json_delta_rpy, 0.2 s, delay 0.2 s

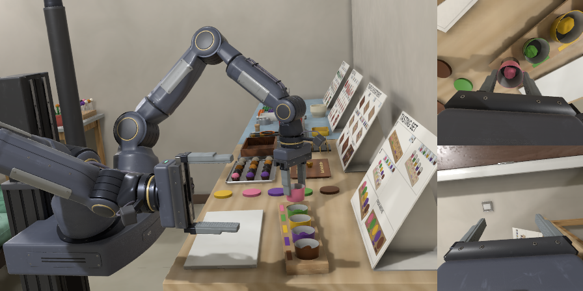R 459 -391 260, 100 -7 0, 0 0 -100, 110. L 526 159 82, 0 0 -100, -57 -82 0, 54. Base. Camera 626 -1135 520, -22 95 -22, 97 21 -9

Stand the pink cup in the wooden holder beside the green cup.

{"left": {"position": {"x": -0.2, "y": -0.2, "z": -4.4}, "grip": 0.46}}
